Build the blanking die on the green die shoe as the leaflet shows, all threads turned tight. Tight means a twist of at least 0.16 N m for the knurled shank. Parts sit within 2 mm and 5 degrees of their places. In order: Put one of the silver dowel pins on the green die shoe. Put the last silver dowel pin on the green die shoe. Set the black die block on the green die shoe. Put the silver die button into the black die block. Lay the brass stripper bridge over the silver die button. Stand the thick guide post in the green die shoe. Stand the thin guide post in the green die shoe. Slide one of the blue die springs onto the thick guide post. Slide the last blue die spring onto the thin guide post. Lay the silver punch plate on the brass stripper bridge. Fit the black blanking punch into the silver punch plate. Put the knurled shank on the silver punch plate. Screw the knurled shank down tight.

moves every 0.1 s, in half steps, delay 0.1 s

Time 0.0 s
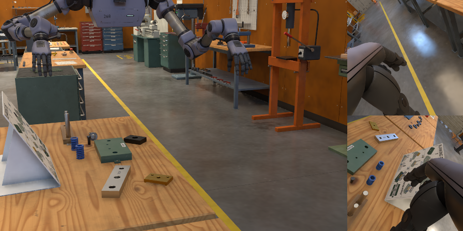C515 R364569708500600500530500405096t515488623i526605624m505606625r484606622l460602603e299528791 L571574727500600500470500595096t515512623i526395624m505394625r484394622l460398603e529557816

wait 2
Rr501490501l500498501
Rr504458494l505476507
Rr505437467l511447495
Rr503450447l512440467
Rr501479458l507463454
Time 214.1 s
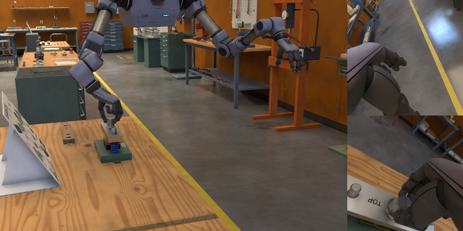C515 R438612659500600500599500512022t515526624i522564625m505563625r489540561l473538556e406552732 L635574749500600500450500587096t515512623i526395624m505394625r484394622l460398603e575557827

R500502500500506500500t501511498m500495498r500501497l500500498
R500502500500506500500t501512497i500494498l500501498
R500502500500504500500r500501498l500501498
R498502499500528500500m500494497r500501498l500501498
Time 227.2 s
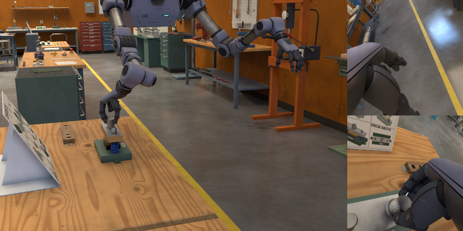C515 R438612659500600500411500546027t514524624i522566626m505566626r488542556l472539551e448544726 L635574749500600500450500587096t515512623i526395624m505394625r484394622l460398603e575557827

R500500500500500500500t500499500i500504500m500505500r500498506l500498505
R499500497500476500500t501501500i500501500m500501500r500498506l500498505
R499502497500436500500r500499505l500500504
R501504503500402500500l500500503
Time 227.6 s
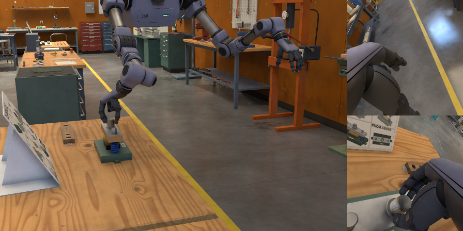C515 R438612659500600500407500536033t515522624i523571626m505571626r489540563l473537557e446550731 L635574749500600500450500587096t515512623i526395624m505394625r484394622l460398603e575557827

R500502504500390500500t500501500
R499500502500384500500r500500501l500500501
R500500500500384500500
R500500500497384501500
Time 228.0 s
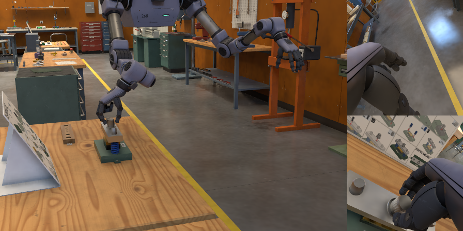C515 R438612659500600501408500460032t515523624i523571626m505570626r489540566l473537559e436566750 L635574749500600500450500587096t515512623i526395624m505394625r484394622l460398603e575557827

R500500500498386499500
R500500500498386499500
R500498500498384499500
R500498500498384499500
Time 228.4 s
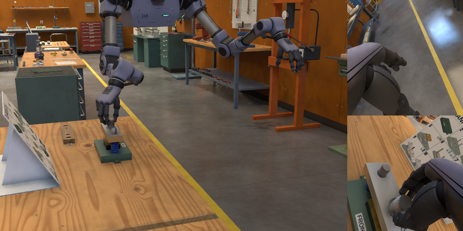C515 R438613659499600501465500406032t515523624i523571626m505570626r489540566l473538559e418571760 L635574749500600500450500587096t515512623i526395624m505394625r484394622l460398603e575557827

R500498500499382497500
R500498500499384497500
R500498500501384498500
R498500499501386498500
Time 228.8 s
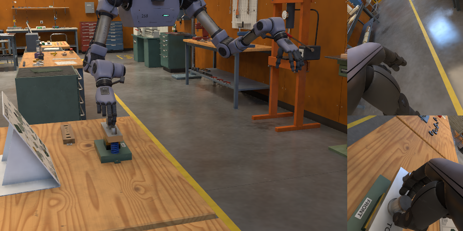C515 R438612659498600500545501411032t515523624i523571626m505570626r489540566l473538559e400566756 L635574749500600500450500587096t515512623i526395624m505394625r484394622l460398603e575557827

R499498497502384497500
R498496499502386497500t500503500i500495500m500496500
R501496498502384497500t500505500i499494500m500494500
R501496498502406497500i499493500
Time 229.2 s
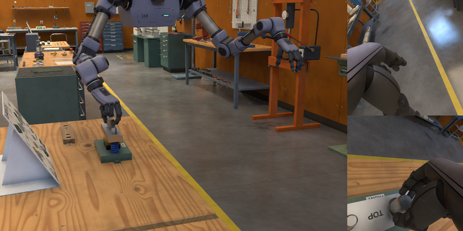C515 R438613660498600500596502472028t515525624i522568626m505568626r489540566l473538559e400556740 L635574749500600500450500587096t515512623i526395624m505394625r484394622l460398603e575557827

R503496499502450497500t500504500i500498500m500494500
R501498503501488498500t500499500m500494500
R501500503m500497499
R500500500502504501500t501507498i500494498
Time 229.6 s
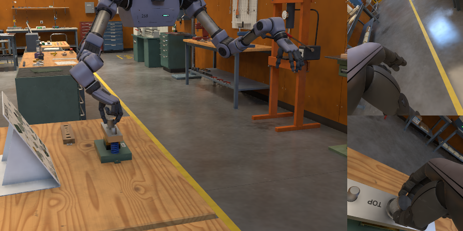C515 R438612659500600499600500503025t515524625i522565626m505563626r489540566l473538559e404554735 L635574749500600500450500587096t515512623i526395624m505394625r484394622l460398603e575557827

R500500500502506501500t501513497i499492498m500496497r500501498l500500498
R500500500500526500500m500496498r500500497
R500500500500564500500r500500497l500500497
R500500500500596500500r500500497
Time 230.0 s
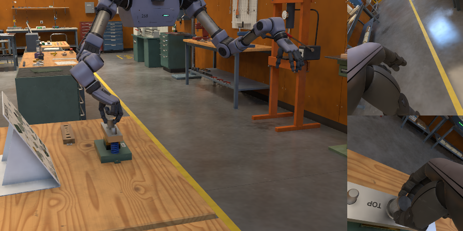C515 R438612659499600500599501490022t514526624i522564625m505563625r489540563l473538557e400556740 L635574749500600500450500587096t515512623i526395624m505394625r484394622l460398603e575557827

R500502500498610499500t502512497m500495498r500500497l500500498
R500502500498614499500t503514497i499493498m500494498r500500497l500500498
R500500500498614499500i499492498r500501497l500500498
R500500500497612501500r500501497l500501498
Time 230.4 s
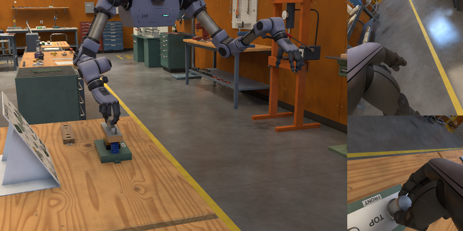C515 R438612659500600501565501424022t514527624i522564626m505563625r489540560l473538555e398565755 L635574749500600500450500587096t515512623i526395624m505394625r484394622l460398603e575557827

R500502500499614502500l500501498
R500502500499614502500
R500502500499612502500m500493497r500501499l500501498
R502502501501612503500
